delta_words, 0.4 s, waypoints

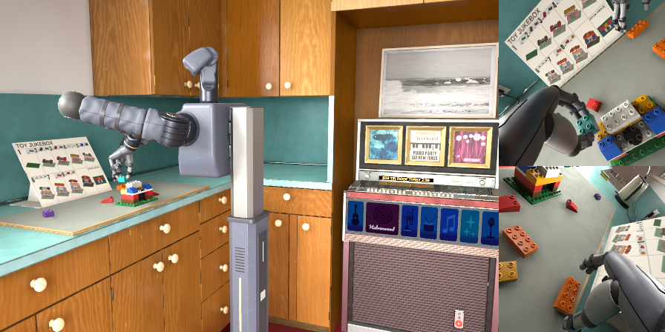R -623 345 2154, 0 100 0, -32 0 -95, 85, tips 15 -3 124, 24 97 126, 6 97 125, -10 40 66, -22 39 60. L -518 282 1805, 0 100 0, 90 0 -43, 26, tips 16 -25 124, 24 -66 125, 6 -66 125, -10 -43 56, -22 -42 51. Base. Camera 413, 0 13 99, 100 1 0

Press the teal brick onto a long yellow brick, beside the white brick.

R left 1 near 1 tipaway 0 close 1t500500500i500500499m500499500r500500499l500500500 L right 4 down 1 away 2 ccw 1 close 15t502477493i499511497m500512496r500500500l500500500 B500500500
